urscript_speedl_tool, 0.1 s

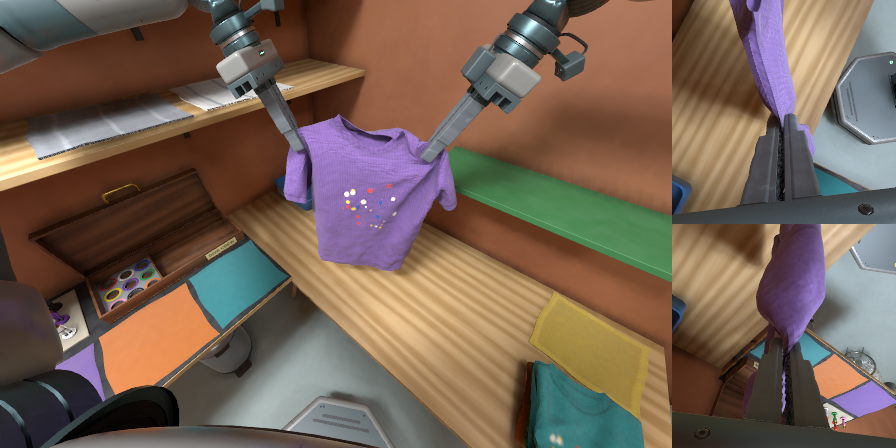R 179 216 398, -41 91 7, -16 0 -99, 4. L -78 217 439, 41 91 -7, -16 0 -99, 2. Base. Head 9 46. Camera 777, 0 72 69, 100 0 0

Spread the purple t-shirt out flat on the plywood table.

speedl(in_tool([0.000, 0.000, 0.000, 0.00, 0.00, 0.00]), a=5) # right
rq_move(244) # right
speedl(in_tool([0.000, 0.000, 0.000, 0.00, 0.00, 0.00]), a=5) # left
rq_move(255) # left
set_base([0.024, 0.001, 0.17])
set_head([0.00, 0.00])
